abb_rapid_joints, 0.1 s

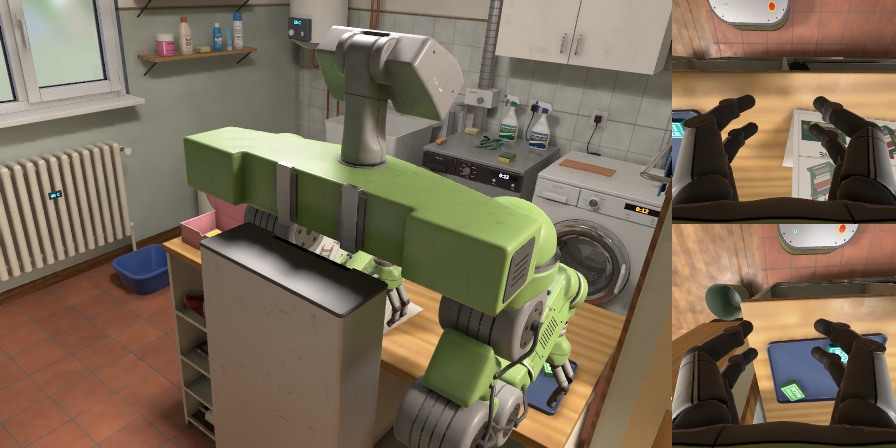R joints 0 -37 87 64 63 -151 -27, 427 -201 959, 0 0 -100, 0 100 0, 67, tips 18 -42 147, 18 42 146, -18 42 146, -18 -41 147. L joints 1 -40 93 58 58 -145 -33, 427 199 961, 0 0 -100, 0 100 0, 64, tips 18 40 147, 18 -40 146, -18 -40 147, -18 40 147. Torso joints 747. Base. Camera -532 -413 1739, 70 57 -43, 64 -77 4
T_ROB_R: MoveAbsJ [0.2,-36.5,86.9,63.8,63.1,-151.5,-27.0], vmax, fine, tool0;
T_ROB_R: g_MoveTo 67.5;
T_ROB_R: Set_thumb [18.4,-41.8,146.7];
T_ROB_R: Set_index [18.4,41.7,146.5];
T_ROB_R: Set_middle [-18.4,41.5,146.4];
T_ROB_R: Set_ring [-18.4,-41.5,146.6];
T_ROB_L: MoveAbsJ [0.7,-39.8,93.3,58.1,58.2,-145.4,-32.7], vmax, fine, tool0;
T_ROB_L: g_MoveTo 64.2;
T_ROB_L: Set_thumb [18.5,40.1,146.9];
T_ROB_L: Set_index [18.4,-40.1,146.5];
T_ROB_L: Set_middle [-18.4,-40.2,146.6];
T_ROB_L: Set_ring [-18.4,40.1,147.0];
Set_torso [747.3];
Set_base [0.0,0.0,0.0];

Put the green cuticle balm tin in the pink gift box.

T_ROB_R: MoveAbsJ [0.1,-36.6,87.0,63.9,63.1,-151.5,-26.9], vmax, fine, tool0;
T_ROB_R: g_MoveTo 67.8;
T_ROB_R: Set_thumb [18.4,-41.9,146.4];
T_ROB_R: Set_index [18.4,41.7,146.2];
T_ROB_R: Set_middle [-18.4,41.6,146.4];
T_ROB_R: Set_ring [-18.4,-41.6,146.6];
T_ROB_L: MoveAbsJ [0.8,-39.9,93.3,58.2,58.3,-145.4,-32.8], vmax, fine, tool0;
T_ROB_L: g_MoveTo 64.8;
T_ROB_L: Set_thumb [18.4,40.0,146.9];
T_ROB_L: Set_index [18.4,-40.1,147.1];
T_ROB_L: Set_middle [-18.4,-40.0,147.3];
T_ROB_L: Set_ring [-18.4,40.4,147.1];
Set_base [-0.4,-14.7,-0.1];
